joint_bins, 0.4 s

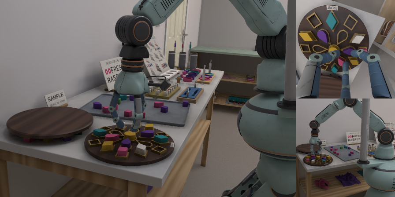R joints -56 41 88 -8 47 -20, 299 469 82, 0 0 -100, 15 99 0, 32, tips 0 -24 146, 21 12 147, -21 12 146. Torso joints 280. Base. Camera -58 1112 365, 41 -87 -27, -89 -44 5

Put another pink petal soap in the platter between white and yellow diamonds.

156 102 174 127 107 96 59 128 128 128 128 128 128 128 128 128 128 128 128 128
